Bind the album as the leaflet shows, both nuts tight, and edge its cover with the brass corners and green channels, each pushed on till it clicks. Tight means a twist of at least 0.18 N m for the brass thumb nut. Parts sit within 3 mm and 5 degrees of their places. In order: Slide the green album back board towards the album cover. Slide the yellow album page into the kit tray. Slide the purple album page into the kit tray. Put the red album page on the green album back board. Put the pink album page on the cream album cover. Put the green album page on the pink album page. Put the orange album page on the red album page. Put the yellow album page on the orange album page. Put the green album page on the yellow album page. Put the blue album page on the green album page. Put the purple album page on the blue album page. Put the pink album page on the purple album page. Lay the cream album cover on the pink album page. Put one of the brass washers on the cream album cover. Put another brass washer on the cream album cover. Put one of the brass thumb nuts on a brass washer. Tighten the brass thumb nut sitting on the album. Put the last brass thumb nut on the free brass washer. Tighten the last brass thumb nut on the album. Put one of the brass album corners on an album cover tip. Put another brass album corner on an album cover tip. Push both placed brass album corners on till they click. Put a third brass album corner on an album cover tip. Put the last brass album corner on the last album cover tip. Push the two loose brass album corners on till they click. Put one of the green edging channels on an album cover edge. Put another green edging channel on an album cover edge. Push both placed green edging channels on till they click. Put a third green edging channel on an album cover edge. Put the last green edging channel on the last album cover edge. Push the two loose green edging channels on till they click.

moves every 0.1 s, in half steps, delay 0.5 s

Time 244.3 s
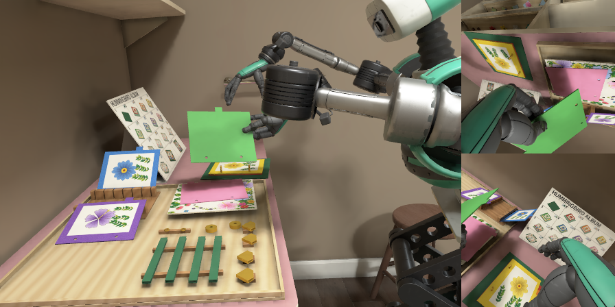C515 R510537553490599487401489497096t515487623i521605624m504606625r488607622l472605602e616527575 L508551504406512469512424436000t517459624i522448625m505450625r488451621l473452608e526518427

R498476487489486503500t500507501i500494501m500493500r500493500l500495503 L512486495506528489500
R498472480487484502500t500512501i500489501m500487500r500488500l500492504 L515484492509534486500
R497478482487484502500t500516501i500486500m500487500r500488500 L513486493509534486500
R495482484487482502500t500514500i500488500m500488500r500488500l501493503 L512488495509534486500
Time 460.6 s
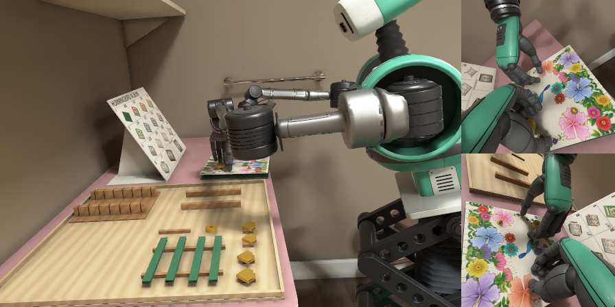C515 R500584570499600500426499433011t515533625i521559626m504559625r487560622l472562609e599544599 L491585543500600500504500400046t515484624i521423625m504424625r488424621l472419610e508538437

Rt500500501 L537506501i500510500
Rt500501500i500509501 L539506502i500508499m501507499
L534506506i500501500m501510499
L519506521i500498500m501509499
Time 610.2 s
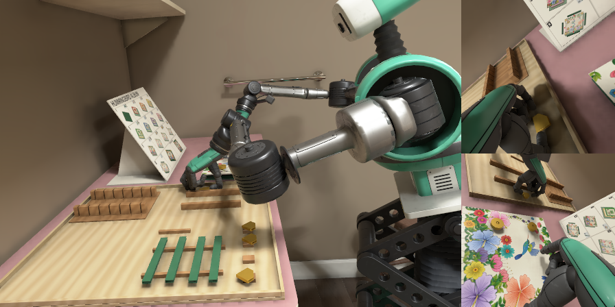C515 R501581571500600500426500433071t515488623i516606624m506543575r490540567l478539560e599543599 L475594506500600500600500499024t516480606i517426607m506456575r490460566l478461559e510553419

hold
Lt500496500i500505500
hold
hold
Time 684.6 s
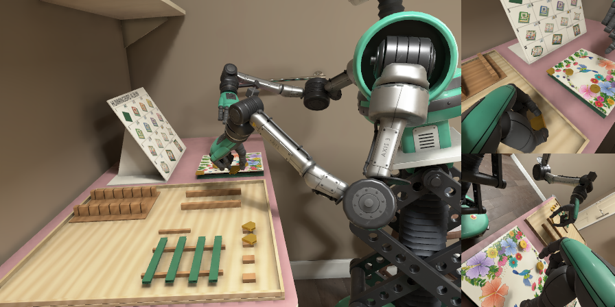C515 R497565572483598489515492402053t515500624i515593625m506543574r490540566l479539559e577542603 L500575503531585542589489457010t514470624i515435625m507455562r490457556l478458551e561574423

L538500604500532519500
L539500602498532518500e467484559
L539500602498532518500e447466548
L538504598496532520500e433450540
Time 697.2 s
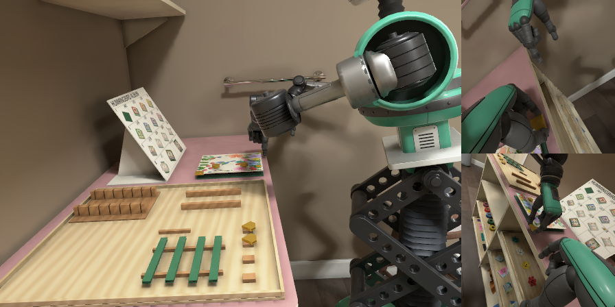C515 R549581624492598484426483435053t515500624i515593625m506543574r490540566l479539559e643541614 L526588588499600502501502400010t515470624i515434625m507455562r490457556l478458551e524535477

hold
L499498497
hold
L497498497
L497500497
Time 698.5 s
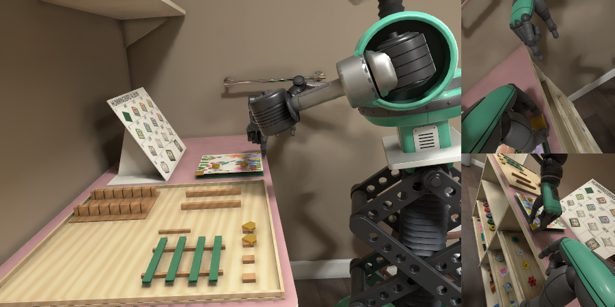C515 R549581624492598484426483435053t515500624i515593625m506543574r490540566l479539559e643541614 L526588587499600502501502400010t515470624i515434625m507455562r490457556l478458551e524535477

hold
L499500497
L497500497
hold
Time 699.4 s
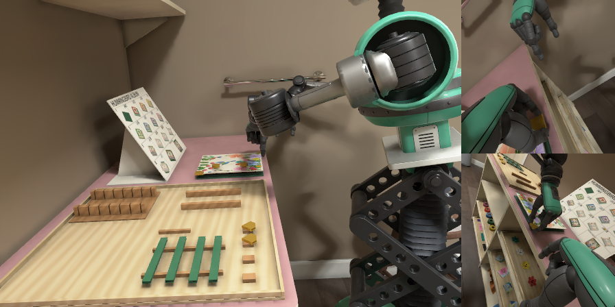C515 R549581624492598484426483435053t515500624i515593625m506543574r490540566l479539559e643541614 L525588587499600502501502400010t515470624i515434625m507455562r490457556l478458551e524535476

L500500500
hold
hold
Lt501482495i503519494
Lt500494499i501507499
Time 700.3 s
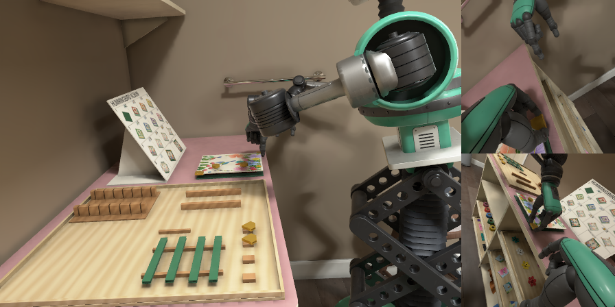C515 R549581624492598484426483435053t515500624i515593625m506543574r490540566l479539559e643541614 L525588586499600502501502400010t515470624i515434625m507455562r490457556l478458551e524535476

Lt500506500i500496500m500500502r500501501l500501501
Lt499507500i500496500m500501506r500501504l500501504
Li500498500m499501508l500501503
Lt500501500m499501507r500501507l501501505
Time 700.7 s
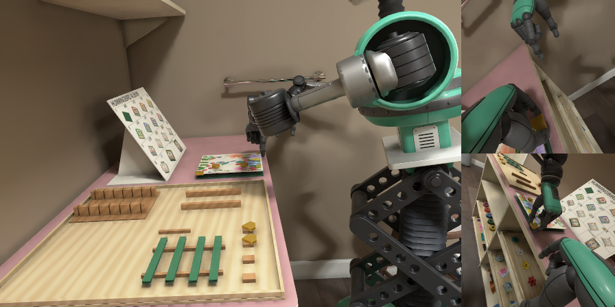C515 R549581624492598484426483435053t515500624i515593625m506543574r490540566l479539559e643541614 L525588586499600502501502400014t515473624i515432625m507455562r490457556l478458551e524535476

Lm500500506l501501504
Lm500500502r500501505l501501504
Lm500500502r500500502l500500502
Lm500500502
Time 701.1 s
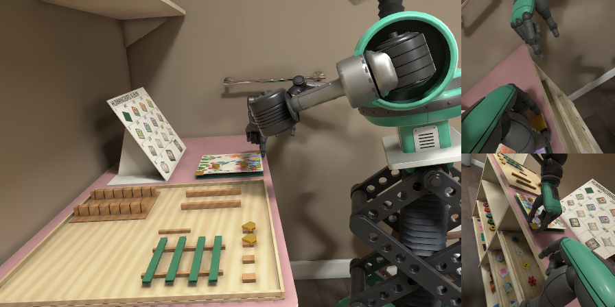C515 R549581624492598484426483435053t515500624i515593625m506543574r490540566l479539559e643541614 L525588586499600502501502400021t515478624i515428625m507456566r490458559l478459554e524535476

Lr500500501l500500501
R499500497500504500500t500503500i500498500 L501498498t500497500i500503500
R493498487501516498500t500508500i500492500 L501484498t500491500i501509500
R486494477501530496500t500512500i500488500 L497470497t500497500i501503500
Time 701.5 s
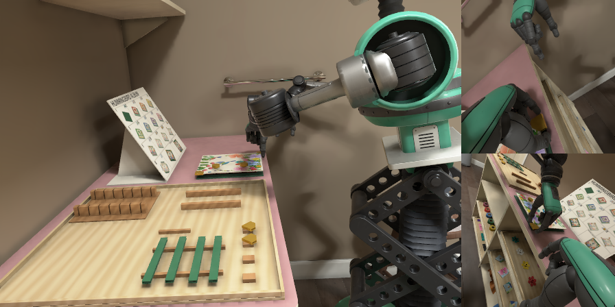C515 R549581624492598484426483435053t515500624i515593625m506543574r490540566l479539559e643541614 L525588586499600502501502400021t515478624i515428625m506457573r490459565l479461559e524535476

R484492472504536495500t500512500i500489500 L485464487500496500500t500489497i501511497m500500498r500500498l500500499
R482494469503538497500t500511500i500489500e526498489 L471466472500490500500t500497500i500504500m500499500r500501500l501500500
R482494469503538497500t500510500i500488500e524498491 L456476459500484500500r500501500
R484494472501538496500t500509500i500488500 L446486452498480499500t500500501i500500501m500500501r500500501l500500501
R484494472501538496500t500509500i500487500 L443492448498480499500t500497499i500504499
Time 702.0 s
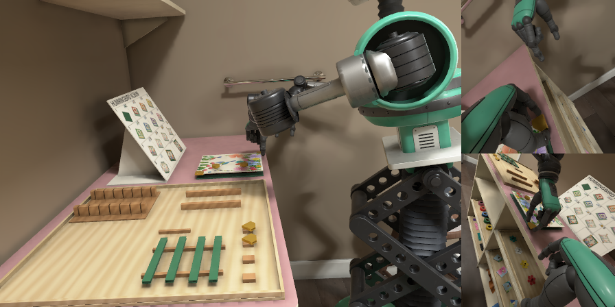C515 R548580622492599485419485444042t515507624i515586626m506543574r490540566l479539559e646542613 L524585586499600502501502400012t515472625i516434626m507457574r490460566l479461560e523534475

R484496472501538496500t500509500i500492500 L443494448500480500500t501487496i502514495m500500497r500499498l500500498
R484496472503538497500t500510500i500494500 L441496448500480500500t500498500i500502500m499500500r500499500l500500499
R484496472503538497500t501504499i501494498 L441494448498480499500t500492498i501507498m500500498r500500498l500500498e491490455
R484498472501538496500t502516495i503480494m500500498r500501498l500500498 L443494448498480499500t501488496i502511496m500500497r500500497l500500497e492488458
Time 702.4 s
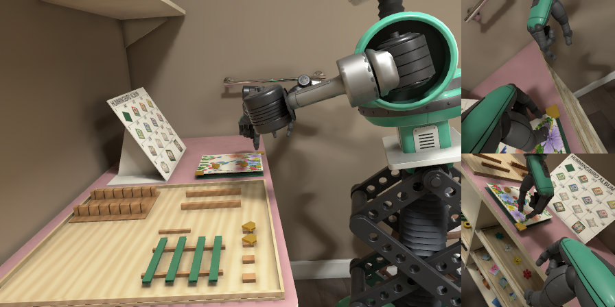C515 R545579617492599489407488465024t515518624i515573626m506543574r490540566l479539559e649542611 L517580580499600502510502401007t515469624i516438625m507456574r490460566l479461559e520532470

R484498472501538496500t500503500i500499500m500501500r500500501l500500501 L443496448500480500500t499505502i499494502m500500501r500500501l500500501e494492458
R484500472501538496500t501509498i501494498m500500499r499500500l500500499 L441500448500480500500e496496461
R484502472502538494500t499494502i498509503m500500501r500500501l500500501 L441500448498480499500m500500502r500500502l500500502
R483504474502538494500t499496502i499506502 L441500448498480499500m500500501r500500501l501500501
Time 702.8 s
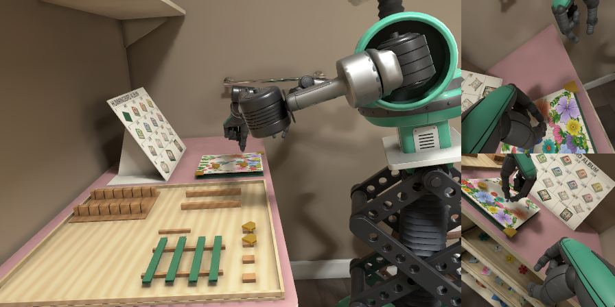C515 R541578611492599493400492496007t515530624i516562625m506543574r490540566l479539559e651541611 L503579567499600502526502404000t516462623i516445624m506456573r490459565l478461558e517531458

R483504474503540497500t499495502e457502516 L443502448500480500500
R485504474503540497500e451514510 L443504448500480500500
R485504474501538496500e445530502 L443504448500480500500
R484506476501538496500 L441506448498480499500
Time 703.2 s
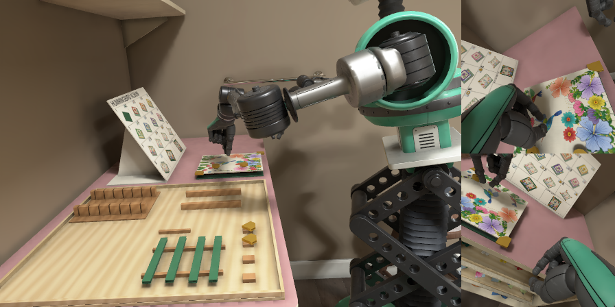C515 R537578605493600495402495520000t516538623i517554623m506544573r490540566l479539559e649540612 L492579558499600501539502408002t515465624i516441625m506456574r490459566l478461559e516530451

R483508476504538495500 L441510448498480499500
R481508473504538495500 L442508450500480500500
R483508474501536496500 L446508452500480500500
R491504482501522498500 L468504469500488500500
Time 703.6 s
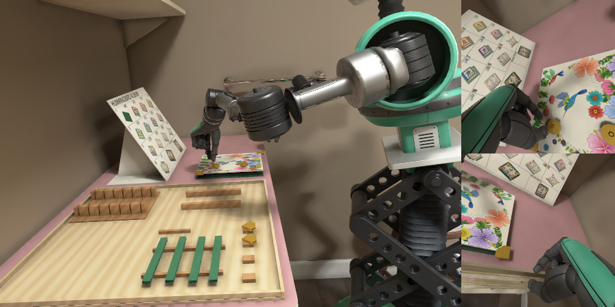C515 R534579600496600498412497547004t515533625i516560626m506544574r490540566l479539559e640541616 L479579547499600501552501415004t515467625i516439626m506456574r490460566l479461560e516529444

L489502488
hold
hold
hold
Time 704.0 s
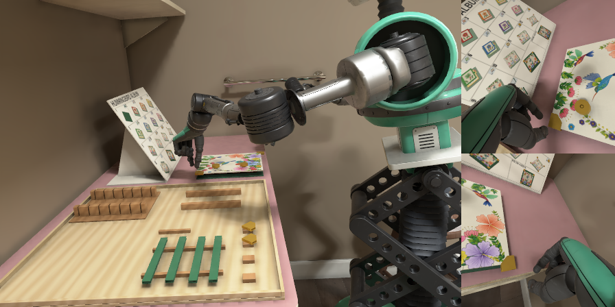C515 R530582593499600500430500572004t515533625i516560626m506544574r490540566l479539559e623555610 L465582535500600500566500425004t515467625i516439626m506456574r490460566l479461560e516530438

hold
R492518493500502500500 L500520500500498500500e501500503
R483532488 L500538500
R479526487 L505534504
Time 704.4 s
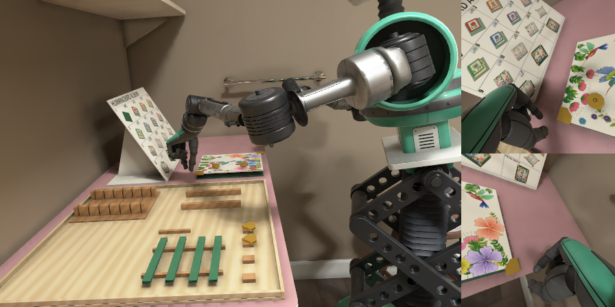C515 R529582593500600500433500574004t515533625i516560626m506544574r490540566l479539559e622556609 L464582533500600500567500426004t515467625i516439626m506456574r490460566l479461560e516530437

R481512488 L512518510
R483502486 L515504513
R486498485 L517500514
R485498487 L515500513
R487500488 L515500513
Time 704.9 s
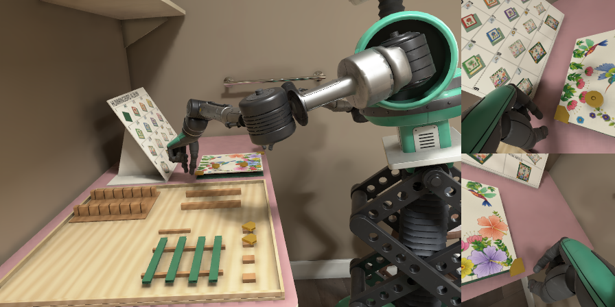C515 R527586591500600500433500575004t515533625i516560626m506544574r490540566l479539560e619558607 L464587533500600500568500426004t515467625i516439626m506456574r490460566l479461560e517531438

R488500490 L511498512
R492500491500502500500 L510498509
R494498494 L508498507
R492498493 L510500507t502499499
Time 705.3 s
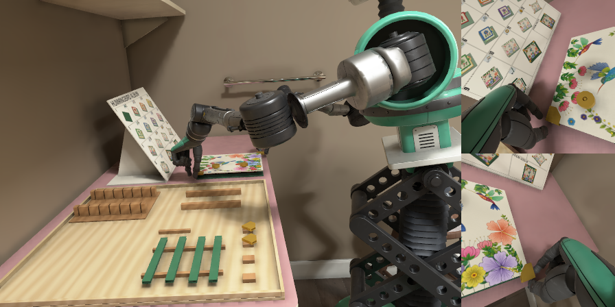C515 R523587588500600500433500574004t515533625i516560626m506544574r490540566l479539559e615561605 L467588536500600500568500426004t515467625i516439626m506456574r490460566l479461560e517532439

R492500491 L510500509i500501499
R492500491 L512500510
R494500492t504502499i500498499 Lt504498500i500503499
Rt506503499i501497498 L510498509t505497500i501504499
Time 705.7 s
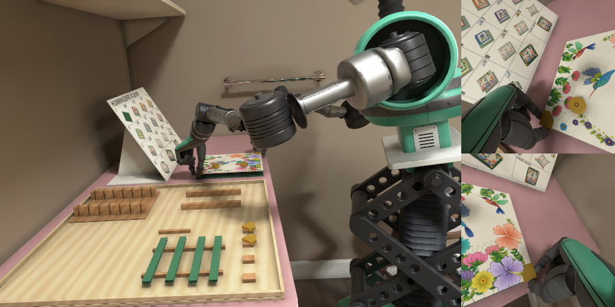C515 R521587586500600500434500575005t514532625i515561626m506544574r490540566l479539559e612562603 L469588538499600500568500426005t513468625i515438626m506456574r490460566l479461560e517532440

Ri501496498 Lt504495499i501507498
Rt507504500i501495499 Lt504489497i502512497m500500497r500500497l500500498
R495498494t505507498i501492498 Lt505485496i503515496
R494498492t505516495i502484495m500500497r500500498l500500498 L510498509i502515495m500500497r500500497l501500497
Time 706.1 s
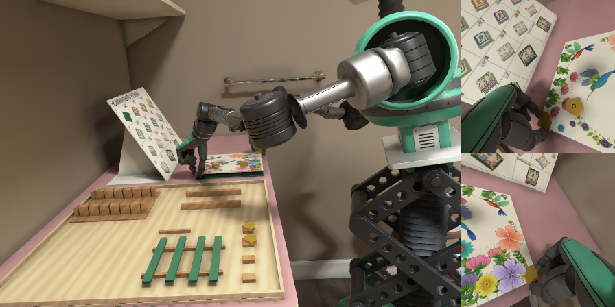C515 R520587586500600501434500575008t511531625i515564626m506544574r490540566l479539559e611562603 L470588539499600500568500427008t512469624i515436626m506456574r490460566l479461560e517533441

R493498489t506524491i504477491r500500497l501500497 L513498512m500500497r500500497l501500497
R491498489t507522493m500500497 L517498514t506489497i502512496m500500497r500500497
R489496488m500500497r500500497l501501497 L518498516t507490498i502511497m500500497r500500497l500500498
R488496486i504479492m500500497r500500497 L518498516i502511497m500500497r500500497l500500498
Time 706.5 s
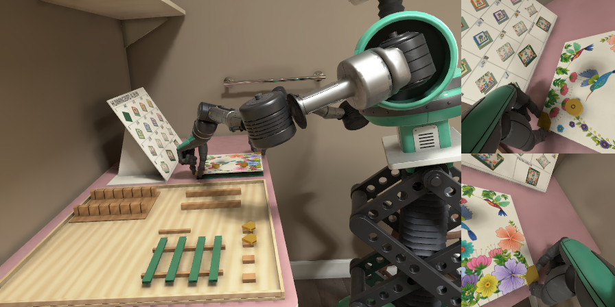C515 R520587585500600501434500575008t511531624i515564626m506544574r490540566l479539559e611562603 L470588539499600500568500427006t511468624i515437626m506456572r490460564l479461558e517533441

R488496486t508519494m500500497l500500498 L519498519t506490498m500500497l500500498
R488496486t508518494i503481493m500500497r499500497l500500498 Lt506491498i502510497m500500497r500499497l500499498
Rt508516495i503482494m500500497l500500498 Lt507492498i502509497m500500497
Ri503483494m500500497r500501497l500501498 Lt507493499i501509498l500499499
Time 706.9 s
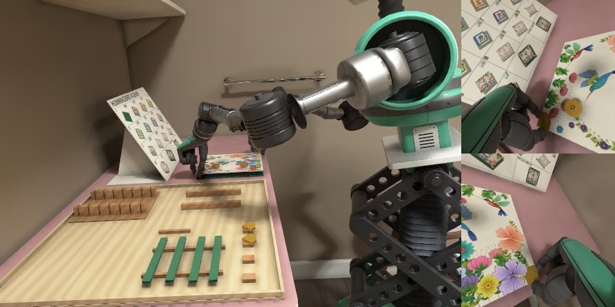C515 R519587585501600501435500576004t509534623i515562625m507544571r491540563l479539556e610563602 L470588539499600499569500427006t510468624i515437626m506456569r490460561l479461555e517533441

Rt508515496i503484495m500500497r500501498l500501498 Lr499499500l500499500
Rt508513496i502485495 Lt508488497i502514496m500500501
R492498485t508513497m500501498r500501499l500501499 L520500517t509485496i503517495m500499500r499499500l500499500
Rt508512497i502486496l500501499 L521500519t509487497i502515496m500499499r500499499l500499499
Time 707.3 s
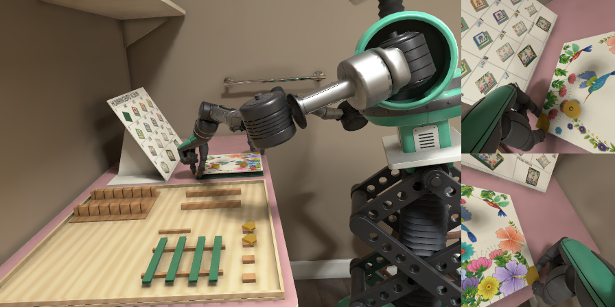C515 R519587585501600501435500576005t508533623i515563625m507544567r490540559l479540554e609563602 L470588539499600499569500427009t508469624i515434626m507456565r491459558l479460552e517533441

Rr500501499 L525498520503504497500t510487497i503516495
R490498486r499501499 L526498523t510485496i503518494r500499499
Rt508512497 L528498525t510484496r500499499
R490498484t509511498i503486496r500501499 L528498525504506495500t511482496i504521494
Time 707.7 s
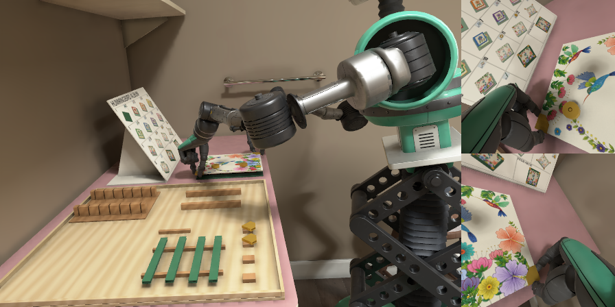C515 R519587585501600501435500576005t508533623i515564626m507544564r490541557l478541552e609563602 L470588539499600499569500427010t506470624i515434626m507456565r490458558l478459552e517533441

Rt509510498i502487496 L531498527t511479494i504524492
Rt510510498i502487496r500501500 L531498529t512477493i505525491
Rt511510498 Lt512479494i504525492m500500499
R490496484t514515497i503483495 Lt512481494i504523492
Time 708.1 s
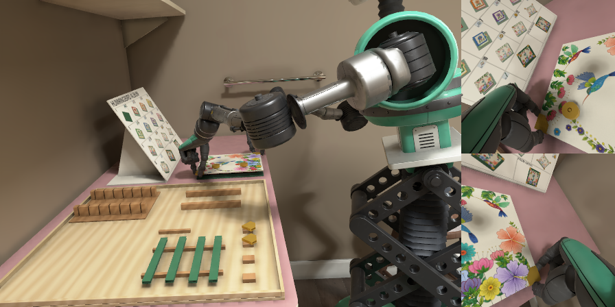C515 R518587585501600501435500576007t506532623i515565626m507545563r490542556l478542551e609563602 L471588540499600499569500428010t505470623i515433626m507455563r490457556l478458551e517533442

Rt515519496i503479494
Rt515521495i504477493 Lt512481495i504522493
Rt515524494i504474492 L523498520t512482495
R495496488497496503500t516524494 L517498514t512481495
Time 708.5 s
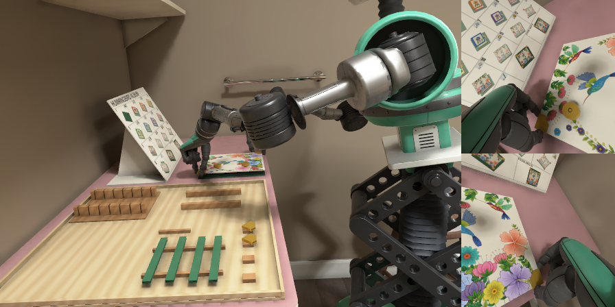C515 R518587585501600501435500576013t501528623i514568626m507545563r490543556l478542551e609563601 L472588541500600499569500427009t504468623i515434626m507455563r490457556l478458551e517533442

R500496492496494505500 L510498509
R504498495t516522495i504476492 L503498503
R506498500495496503500t515520495i504479493 L499498497
R510498503t513519496i503481494 L494498494t509483495i503517494
R508498502t509516496i503484495 L492498493t506486496i503514495
R504498501499498502500t505516495i503484494 L497498497t504489497i502511497
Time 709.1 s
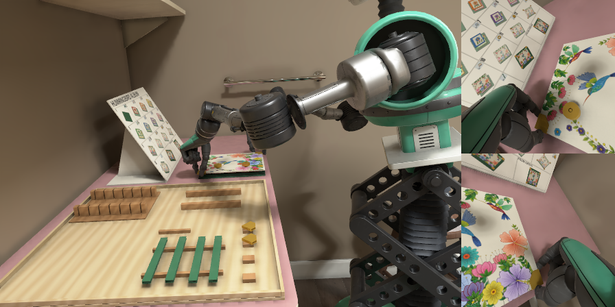C515 R519587585500600501434499575011t501529623i515566626m507545563r490543556l478542551e610563602 L472588541500600500568500427008t506469623i515435626m507455562r490457556l478458551e517533442

R500498500499498502500t503515495i503484494 Lt503490497i501509497
Rt502513496i502487495 Lt503489497i501510497
Rt502514496i502486495 Lt502491497i501509497
Rt503515495i503484494 L502496501t502494498i501506498
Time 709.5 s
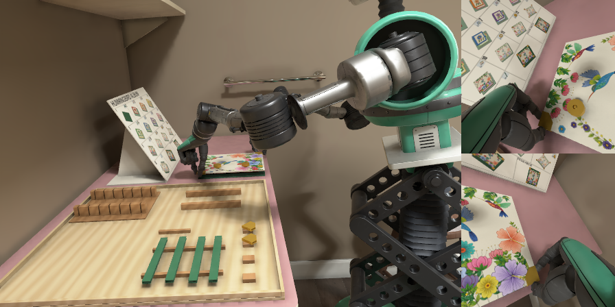C515 R521587586499600499433500574005t509533624i515562625m507545563r490543556l478542551e613562603 L470588539501600500568500426000t511464623i516442624m507455562r490457556l478458551e517533441

R501496498t504513496i503485495 L492484491t501498500i500502500e496486492
Rt504509497i502489496 L484468478499502502500t501501500i500499500
R503498499t508502500i500497499 L494458460492508498500t501502500i500498500
R504500501t507488505i497511504m500499508r500498507l501498506 L512458443486516491500t502510501i499491500m500500502r500500503l500500502
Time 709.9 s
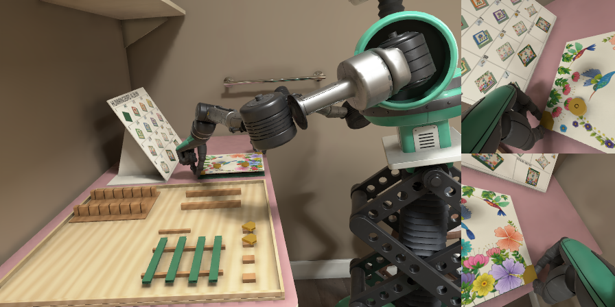C515 R521587586499600499433500574000t508537622i516558624m507545563r490543556l478542551e614562604 L469588538501600500567500426000t510463623i516442624m507455562r490457556l478458551e517533440

R506498502i498511504 L524470430483522488500t503515502i499486501m500501507r500502506l500502505
Rt505490503 L518488451488516492500t503516502i499485501m500501505r500501504l500501503
Rt503493502 L506498481t503511501m499501507r500503504l501502505
Rt502494501m499500502r500500502l500500502 Lt502506500m499500506r500501505
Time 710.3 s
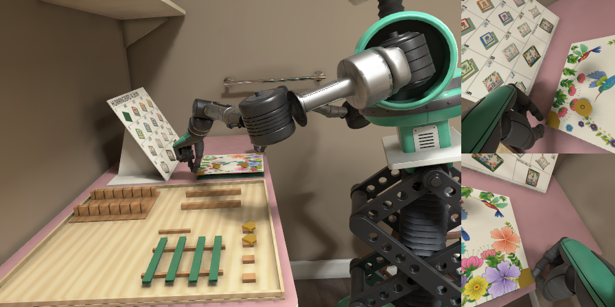C515 R521587586499600499433500574000t508545620i518550622m507545563r490543556l478542551e614561604 L467584535500600500566499425000t510463623i516442624m507455562r490457556l478458551e517531439

Rr500500502
Rt502494501m500500502r500500502l500500502 Lr500500502l500500502
Rm500500502r500500502 Lm500500501r500500501
Rm500500502r500499501 Lm500500501
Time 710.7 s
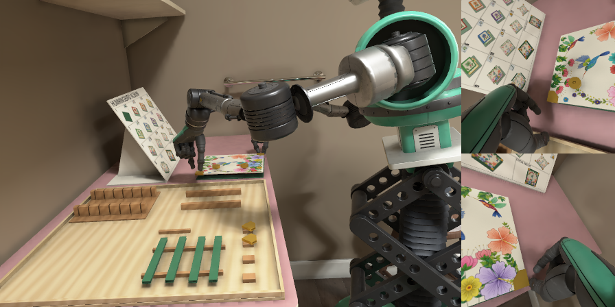C515 R522586587498600499432500574001t514535624i516561626m507544571r490541563l479540557e615561604 L471579524506599490557489419024t514480625i515426625m507456569r490459561l478460556e517527431

R500500500r500499501l500499501
hold
R502500501 L504498495500502500500
R508500509503502499500 L507498479494506498500
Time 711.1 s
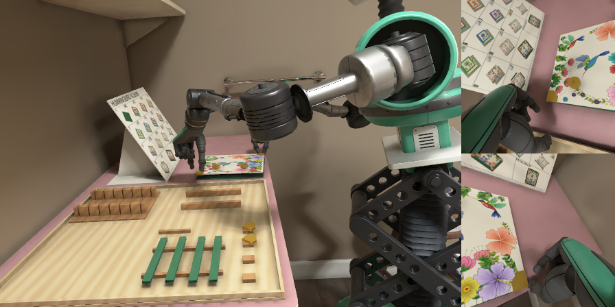C515 R522586587499600499432500574005t515532624i516561626m506544572r490541565l478540559e615561604 L471579524506599490557488419027t515482624i515424625m506456573r490460565l479461559e517527431

R511498512503504497500 L513496458491512495500
R508494509t500501500 L524494436488522490500
R503492503t499503500 L529494421487530488500
R501492503 L533494416488534486500
R499492502 L533496416490534486500
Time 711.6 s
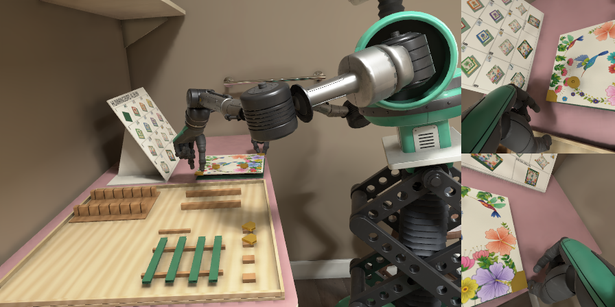C515 R522587587499600499432500574006t516531625i516561626m506544574r490540566l478539560e615561604 L471579523506599489556488418027t515482624i515424625m506456574r490460566l478461559e517527431

R500492500 L533496416493536487500
R500492500 L533496416497536489500
R500492500 L533498416500536487500
R502492501 L533500416502536488500e531488449
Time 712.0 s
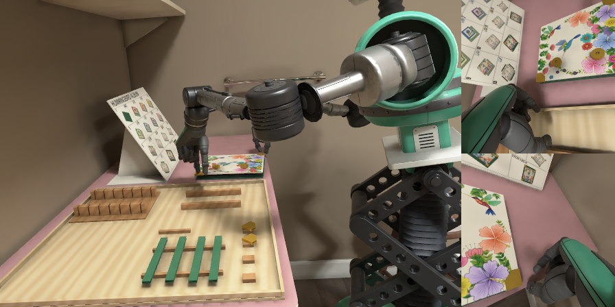C515 R524585589500600500434500575005t515532625i516561626m506544574r490540566l478539560e616560605 L477578506510597478537476410027t515482624i515424625m506456574r490460566l478461559e520525420

R502492501 L532500418505538491500
R502492501 L530502419509536492500
R500492500 L532504420511536493500
R501492498 L532504420510536495500
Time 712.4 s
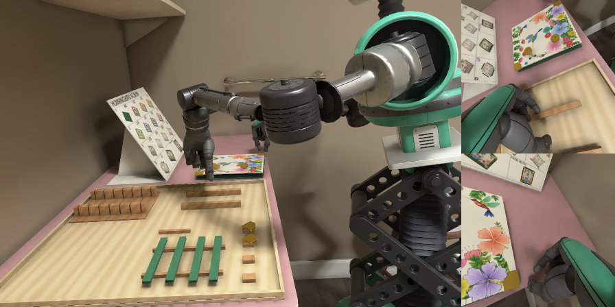C515 R524584589500600500434500575005t515532625i516561626m506544574r490540566l478539560e615560605 L483577488511596473510472405027t515482624i515424625m506456574r490460566l478461559e526524408

R501492498 L529506421512536495500
R500492500 L528508423516534497500
R499492502 L528508423518534497500
R502492501 L530508424517534499500
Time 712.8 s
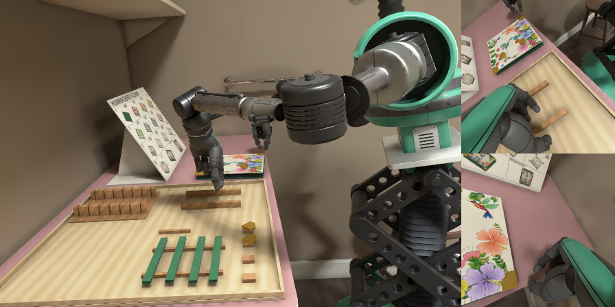C515 R524582589500600500434500575005t515532625i516561626m506544574r490540566l478539560e615560606 L490578471509597476483477404027t515482624i515424625m506456574r490460566l478461559e534521397

R502492501 L528510425518532502500
R500492500 L527512427520530502500
R500492500 L527512427520530502500
R500494500 L522510438518528503500
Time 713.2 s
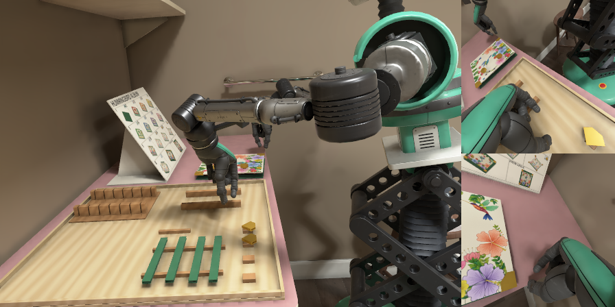C515 R524581589500600500434500575005t515532625i516561626m506544574r490540566l478539560e614560606 L496579454506599485458489410027t515482624i515424625m506456574r490460566l478461559e543519388

L513506464510516501500
hold
L500500500
hold
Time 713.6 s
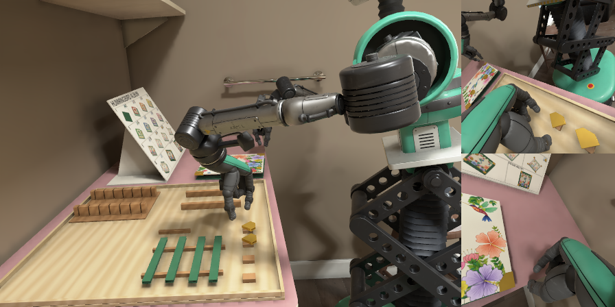C515 R524579589500600500434500575005t515532625i516561626m506544574r490540566l478539560e614560606 L501582439502600499439501421027t515482624i515424625m506456574r490460566l478461559e553514382

hold
hold
hold
R501500498 L501500498
